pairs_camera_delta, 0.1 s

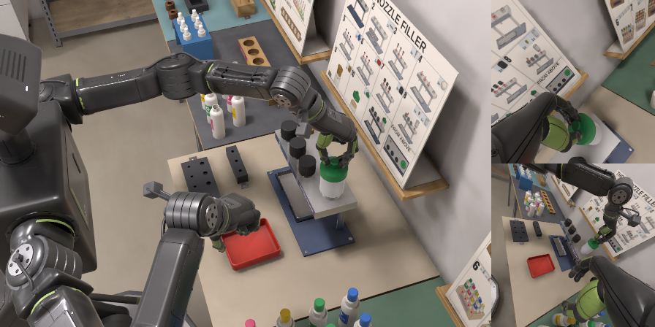R -28 137 1007, 4 68 74, 56 -63 54, 45, tips 15 17 124, 24 77 125, 7 77 125, -10 40 65, -21 39 59. L 197 -7 1160, 3 70 71, -100 3 1, 14, tips 15 -30 125, 25 -59 126, 6 -59 125, -10 -43 56, -22 -42 51. Base. Camera 1151, -5 -67 -74

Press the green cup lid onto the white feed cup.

R: position x=+0 y=+0 z=+0 rotation rx=-0.1 ry=+0.0 rz=+0.0 grip=+1 thumb thumb_x=+0 thumb_y=+0 thumb_z=+0 index index_x=+0 index_y=+0 index_z=+0 middle middle_x=+0 middle_y=+1 middle_z=+0 ring ring_x=+0 ring_y=+0 ring_z=+0 little little_x=+0 little_y=+0 little_z=+0 | L: position x=-1 y=-3 z=-4 rotation rx=-0.1 ry=+0.1 rz=+0.0 grip=+5 thumb thumb_x=+0 thumb_y=+3 thumb_z=+0 index index_x=+0 index_y=-4 index_z=+0 middle middle_x=+0 middle_y=-4 middle_z=+0 ring ring_x=+0 ring_y=+0 ring_z=+0 little little_x=+0 little_y=+0 little_z=+0 | base forward=+0 left=+0 turn_left=+0.0
